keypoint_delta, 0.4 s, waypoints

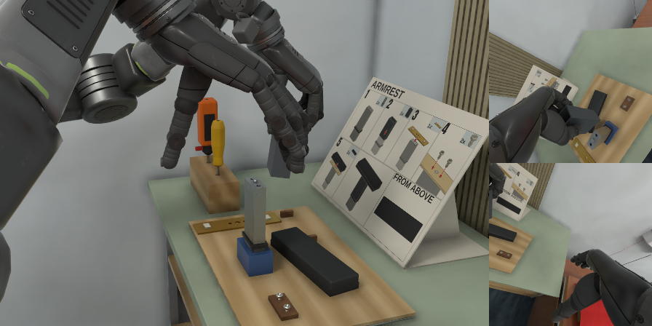R -12 176 508, 0 100 0, 100 0 8, 96, tips 15 -12 123, 21 106 124, 4 106 125, -13 107 122, -28 104 102. L 67 245 837, -15 97 19, -99 -16 4, 24, tips 17 -26 124, 21 -65 125, 4 -64 125, -12 -63 122, -28 -61 109. Camera 1236, 0 34 94, 100 0 0

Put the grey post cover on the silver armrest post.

R500500500500500500500500500 L481503553495500474465498491t497464485i499521492m501511495r500505498l500502499
